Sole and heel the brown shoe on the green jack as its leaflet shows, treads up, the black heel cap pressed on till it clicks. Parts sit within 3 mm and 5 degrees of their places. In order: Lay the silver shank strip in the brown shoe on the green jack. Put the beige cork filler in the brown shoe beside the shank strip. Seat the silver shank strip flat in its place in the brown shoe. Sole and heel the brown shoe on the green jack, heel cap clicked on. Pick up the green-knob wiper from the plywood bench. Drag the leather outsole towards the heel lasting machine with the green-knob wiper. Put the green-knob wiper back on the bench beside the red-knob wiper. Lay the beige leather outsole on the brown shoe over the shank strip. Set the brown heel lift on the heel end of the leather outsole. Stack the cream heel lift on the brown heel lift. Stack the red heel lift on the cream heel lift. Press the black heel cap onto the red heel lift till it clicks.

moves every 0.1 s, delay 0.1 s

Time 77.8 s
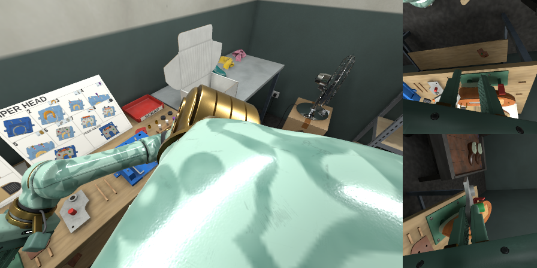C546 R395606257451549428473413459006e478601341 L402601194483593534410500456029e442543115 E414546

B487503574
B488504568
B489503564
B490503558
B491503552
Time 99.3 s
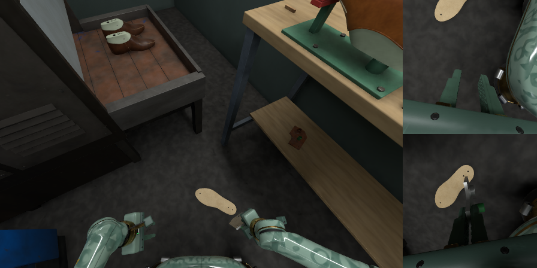C560 R543694259489598519548522415006e603602217 L452683250533594506517500402029e428601182 E500560

B513502490
B517503486
B521503483
B524503481
B526503479
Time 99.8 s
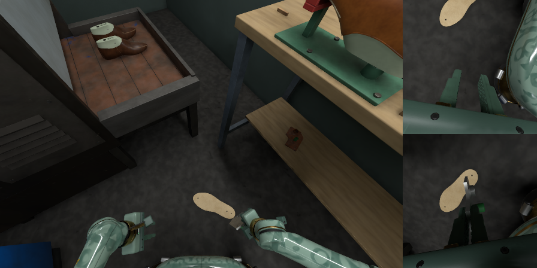C560 R543694259489598519548522415006e603602218 L452683251533594506517500402029e428601182 E500560

B526503478
B526503478
B524503480
B523503482
B519503485
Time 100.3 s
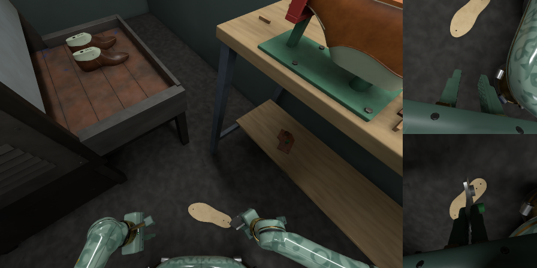C560 R543694259489598519548522415006e603602218 L452683251533594506517500402029e428601184 E500560

B514502488
B509501492
B505501497
hold
hold
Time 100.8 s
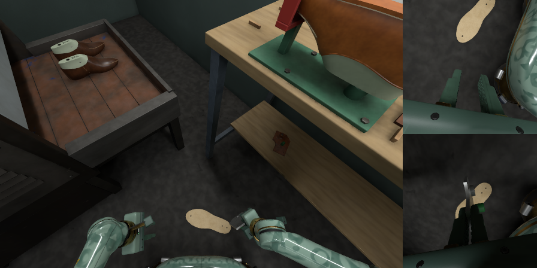C560 R543694259489598518548522415006e602602218 L452683250533594506517500402029e428601182 E500560

hold
R500501499500498500500
R500504498500496499500
R500507497499493499500
R500509496499490499500
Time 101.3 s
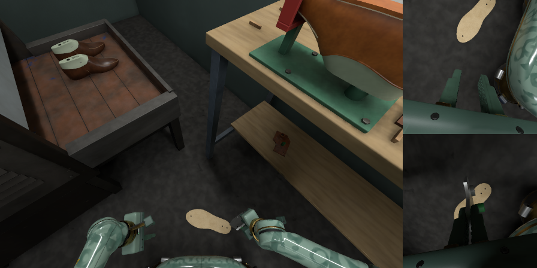C560 R543695259489598518551521417006e602602218 L452683251533594506517500402029e428601182 E500560

R501512495499487499500
R501514494499486498500
R501515494499485498500
R500514494499485498500
R501514494498485498500
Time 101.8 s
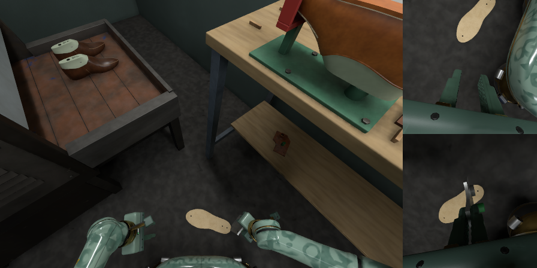C560 R543703256488598513571517431006e600604223 L452683251533594506517500402029e428601182 E500560

R501515493498485498500
R501515494499485498500
R501514494499485498500
R501514494498485498500
R501514494498485498500
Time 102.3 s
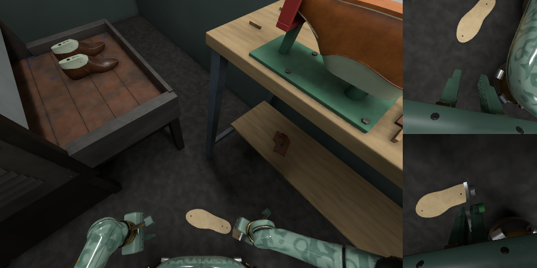C560 R543712253490599507588512454006e596606229 L452683251533594506517500402029e428601182 E500560

R501514494499486498500
R501514494499487498500
R501514495499489498500
R501513497499492499500
R500512498499495500500
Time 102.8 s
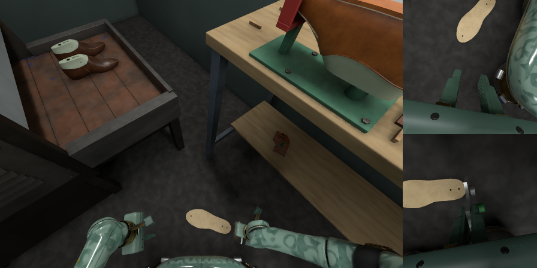C560 R544722250493600502597507478006e590609234 L452683250533594506517500402029e428601182 E500560

R500511499
R500510500500499499500
R500507500
R501505500
R500503500
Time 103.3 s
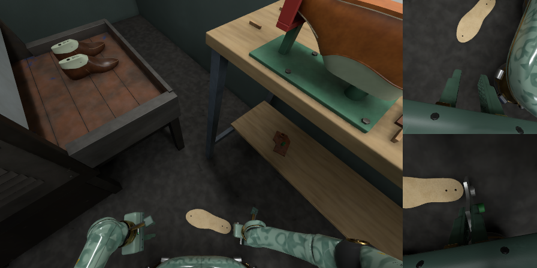C560 R544728249493600501598507483006e583611236 L452683250533594506517500402029e428601182 E500560

R500500500
hold
hold
hold
R500500500
R499502500
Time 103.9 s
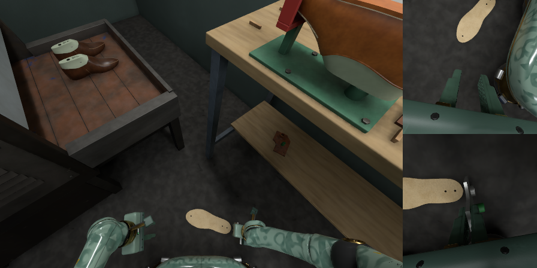C560 R544730249494600501598507483006e581612236 L452683251533594506517500402029e428601182 E500560

R498503501
R498504501
R496503501
R494502501
R492501502
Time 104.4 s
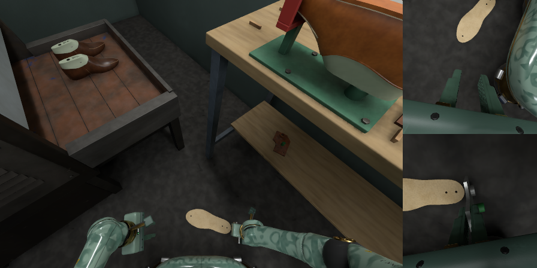C560 R543732250494600501598506483006e577613237 L452683251533594506517500402029e428601182 E500560

R489501503
R487501504
R488501505
R488501505
R488501505
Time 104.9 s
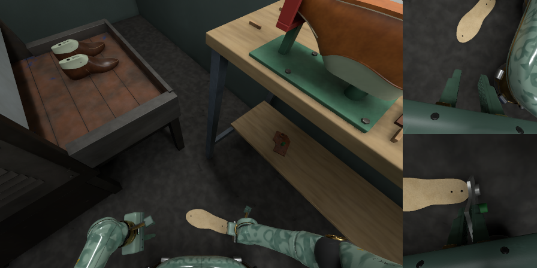C560 R538732251496600500598504483009e573613238 L452683251533594506517500402029e428601182 E500560

R490501504
R493501504
R496501502
R497501501501500503500
hold
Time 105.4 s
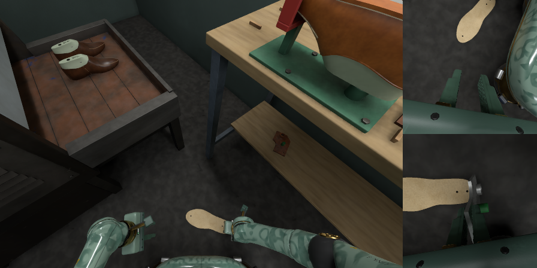C560 R535732252496600500598504483010e570614238 L452683251533594506517500402029e428601182 E500560

hold
R499500501 L500500500500500500540
R500500500 L500500500500500500540
R503500499 L500499500500500500540
R504500498 L500499500500500500532
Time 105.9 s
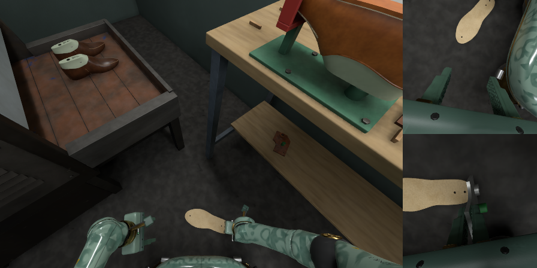C560 R536732252495600501598505483007e571613238 L452684251534594506517500402068e428601182 E500560

R507500498
R508499497
R508499497
R506498498
R506497498
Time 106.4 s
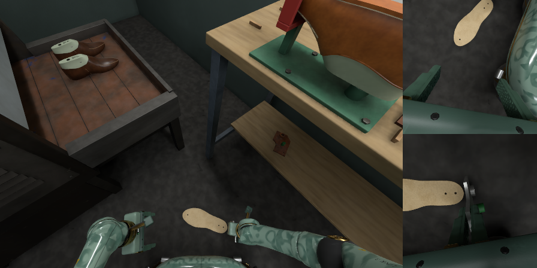C560 R539732251493600501598507483006e575613237 L452683251534594506517500402090e428601182 E500560

R505496498
R503496499
R502497499
hold
hold
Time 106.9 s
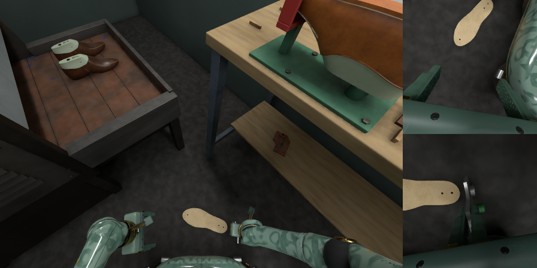C560 R541731250493600501598507483006e578612237 L452683251534594506517500402090e428601182 E500560

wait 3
R500498501 L500500500
L500500501
hold
R500499500
hold
hold
R500500500
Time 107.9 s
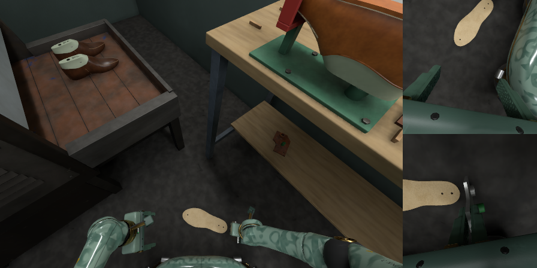C560 R541731251493600501598507483006e578612237 L452683251534594506517500402090e428601183 E500560

R500501500
hold
hold
hold
B500503500
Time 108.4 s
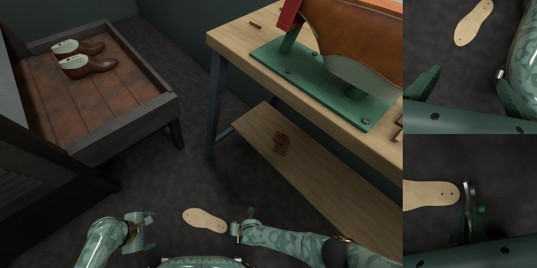C560 R541732251493600501598507483006e577613237 L452683251534594506517500402090e428601183 E500560

B501512500
B501518500
B500514500
B502508500
B507512500
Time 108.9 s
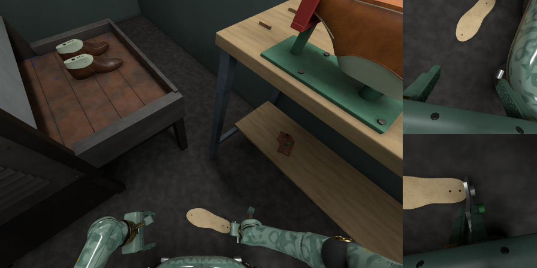C560 R541732251493600501598507483006e577613237 L452683251534594506517500402090e428602183 E500560

B512523500
B516532500
B518534500
B516529500
B511521500
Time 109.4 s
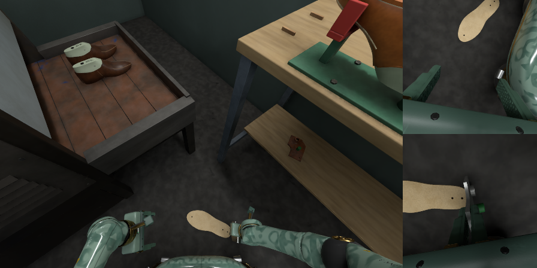C560 R541732250493600501598507483006e579613236 L452684251534594506517500402090e430601182 E500560

hold
hold
hold
hold
R503499500
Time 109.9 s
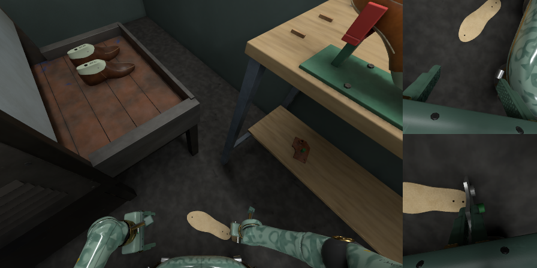C560 R541732251493600501598507483006e577613237 L452684251534594506517500402090e428601183 E500560

R506498499
R511497499500503500500
R515496498500506500500
R517496499500510500500
R519496500500514499500
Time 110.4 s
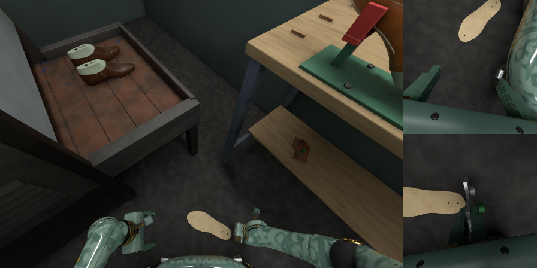C560 R547731250493600502597507477006e581612236 L452683251534594506517500402090e428601183 E500560

R518497499500516500500
R518497499500516500500
R513497500500512500500
R509498499500508500500
R506498500
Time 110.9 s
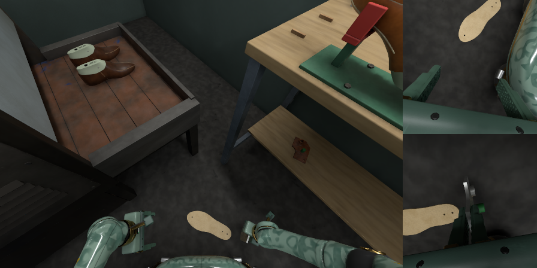C560 R555730250494600503588507453006e587610232 L452683251534594506517500402090e428601183 E500560

hold
hold
hold
B498504500
B492513500
B486523500
